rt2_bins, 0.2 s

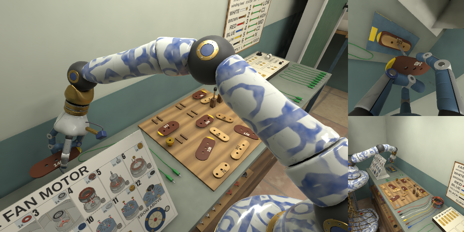R 683 138 158, 10 48 -87, 16 86 49, 51, tips 0 28 102, 33 15 149, -33 16 148. Base. Camera 211 252 632, 43 -62 -65, -82 -58 0

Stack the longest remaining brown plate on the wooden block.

0 128 128 124 129 130 128 190 128 128 128 128 128 128 128 128 128 128 128 128
